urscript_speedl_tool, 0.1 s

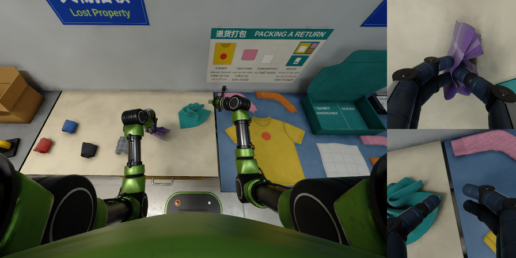R 149 724 556, 8 79 61, 99 0 -13, 28, tips 0 -24 145, 12 22 146, -12 22 146. L -227 774 409, 0 100 0, 32 0 95, 0, tips 0 10 145, 12 -6 147, -12 -4 146. Base. Head 0 62. Camera 1694, 0 88 47, 100 0 0

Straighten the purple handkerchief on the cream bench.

speedl(in_tool([0.000, 0.000, 0.000, 0.00, 0.00, 0.00]), a=5) # right
rq_move(198) # right
set_thumb([0.000, 0.000, 0.000]) # right
set_index([0.000, 0.000, 0.000]) # right
set_middle([0.000, 0.000, 0.000]) # right
speedl(in_tool([0.010, -0.107, -0.042, 0.13, 0.04, 0.41]), a=5) # left
rq_move(255) # left
set_thumb([0.000, 0.000, 0.000]) # left
set_index([0.000, 0.000, 0.000]) # left
set_middle([0.000, 0.000, 0.000]) # left
set_base([0.000, 0.000, 0.00])
set_head([0.00, 0.00])
